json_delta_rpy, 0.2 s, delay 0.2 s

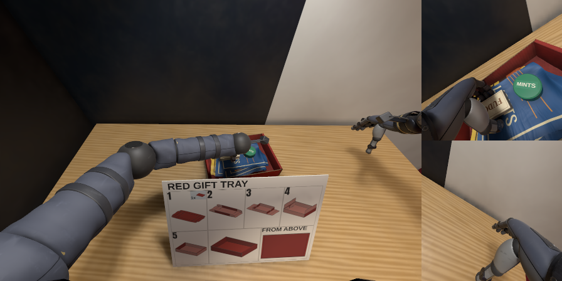R 556 -581 963, 1 0 -100, 99 -15 1, 96, tips 15 -12 123, 21 106 124, 4 106 125, -13 107 122, -28 104 102. L 585 -89 830, 0 0 -100, -98 -20 0, 60, tips 15 -9 124, 21 -85 125, 4 -84 125, -12 -84 122, -28 -87 109. Base. Head 0 49. Camera 128 0 1441, 66 0 -75, 0 -100 0

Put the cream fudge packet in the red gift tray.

{"left": {"position": {"x": 0.0, "y": -0.1, "z": -0.3}}}
